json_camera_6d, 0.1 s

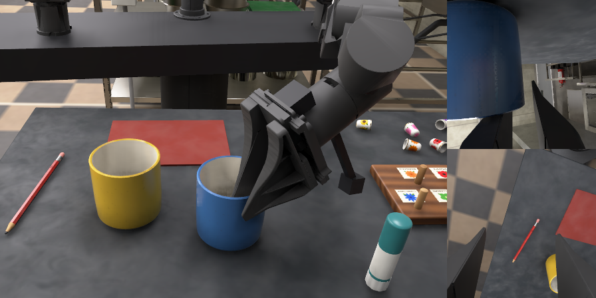R -314 -229 564, -6 83 55, 96 -11 27, 75. L 25 62 459, -79 60 -9, 47 51 -72, 22. Camera 374, 5 -84 -54
{"right": {"position": [-0.314, -0.229, 0.564], "rotation": [-0.288, -0.546, 0.787, 0.956, -0.110, 0.274], "gripper": 0.075}, "left": {"position": [0.025, 0.062, 0.459], "rotation": [0.391, 0.614, 0.685, 0.470, 0.507, -0.723], "gripper": 0.022}}

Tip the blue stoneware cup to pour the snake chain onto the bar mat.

{"right": {"position": [-0.314, -0.229, 0.564], "rotation": [-0.288, -0.546, 0.787, 0.956, -0.110, 0.273], "gripper": 0.075}, "left": {"position": [0.025, 0.062, 0.457], "rotation": [0.394, 0.614, 0.684, 0.475, 0.501, -0.724], "gripper": 0.000}}
